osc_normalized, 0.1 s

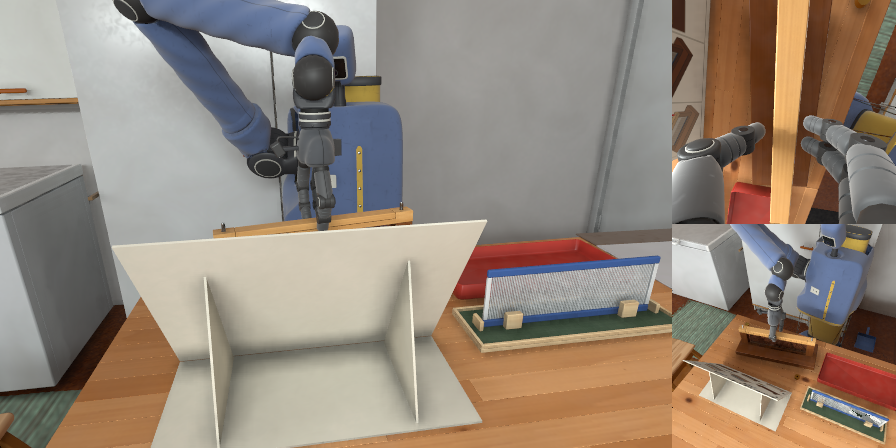R 624 -54 1020, -1 -1 -100, -95 -30 1, 49, tips 0 -36 177, 15 35 178, -15 35 178. Base. Camera 1411 -6 1283, -94 -1 -33, -1 100 -2

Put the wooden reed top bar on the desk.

[0.000, 0.000, 0.000, 0.000, 0.000, 0.000, 0.36, 0.000, 0.000, 0.000, 0.000, 0.000, 0.000, 0.000, 0.000, 0.000, 0.000, 0.000, 0.000]
